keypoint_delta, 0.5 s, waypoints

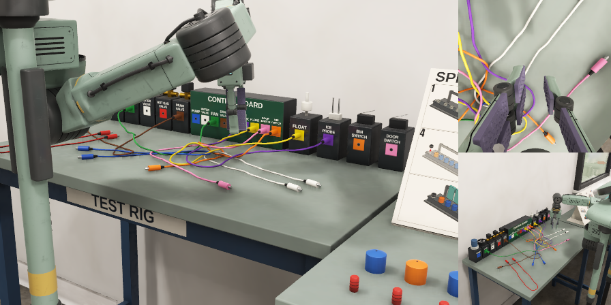R 17 283 1277, 8 100 -1, -19 1 -98, 22. Base. Camera 394, 0 26 96, 100 -1 0

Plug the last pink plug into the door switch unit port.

R486526394515500478470499503 B500500500
